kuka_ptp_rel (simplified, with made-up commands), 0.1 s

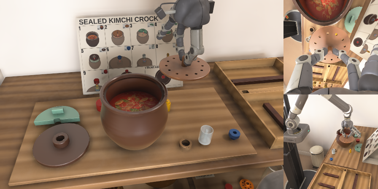R joints -10 26 -2 103 -15 60 -13, 590 84 1114, 1 0 -100, 100 9 1, 11, tips 0 -21 175, 30 126 156, 0 14 178, -30 126 156. Torso joints 886. Base. Camera 19 356 1444, 77 -19 -61, -24 -97 0

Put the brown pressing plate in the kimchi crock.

PTP_REL {A1 -2.88, A2 -0.43, A3 -0.41, A4 0.28, A5 0.17, A6 -0.01, A7 6.67}
GRIP(0.0)
